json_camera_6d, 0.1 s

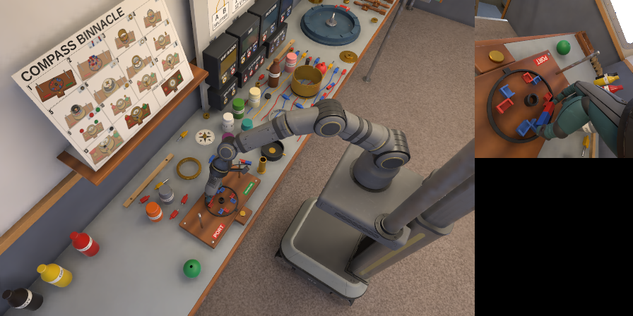R -89 129 1127, -10 38 92, -51 77 -38, 31, tips 12 8 105, 13 65 105, 5 38 53. Base. Camera 1069, 1 -53 -85
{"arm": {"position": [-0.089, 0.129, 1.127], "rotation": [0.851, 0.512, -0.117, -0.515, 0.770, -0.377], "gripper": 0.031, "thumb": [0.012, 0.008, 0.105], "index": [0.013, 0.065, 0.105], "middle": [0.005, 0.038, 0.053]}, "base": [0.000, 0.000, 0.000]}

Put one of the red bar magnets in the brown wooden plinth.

{"arm": {"position": [-0.091, 0.130, 1.129], "rotation": [0.844, 0.522, -0.121, -0.516, 0.730, -0.448], "gripper": 0.016, "thumb": [0.013, 0.025, 0.103], "index": [0.015, 0.048, 0.102], "middle": [0.005, 0.038, 0.053]}, "base": [0.000, 0.000, 0.000]}
